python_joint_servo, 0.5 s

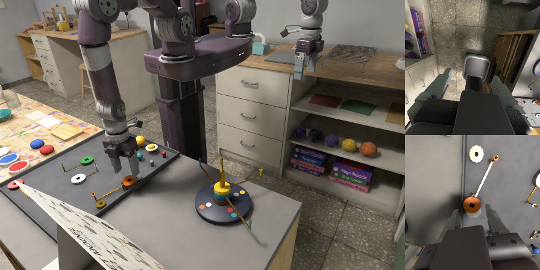R joints 84 44 40 96 -14 0 -1, 95 -494 71, 0 0 -100, -93 -36 0, 59. L joints -12 14 28 106 0 31 12, 396 118 283, 0 0 -100, 0 -100 0, 94. Torso joints 828. Base. Camera 784 -838 621, -60 62 -51, 74 67 -6
right.servo_j([1.460, 0.776, 0.696, 1.676, -0.240, -0.009, -0.021])
right.gripper.move(0.059)
left.servo_j([-0.203, 0.252, 0.488, 1.854, 0.000, 0.549, 0.203])
left.gripper.move(0.094)
torso.move(0.828)
base.move(0.000, 0.000, 0.000)

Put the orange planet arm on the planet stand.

right.servo_j([1.456, 0.777, 0.800, 1.561, -0.230, 0.001, -0.026])
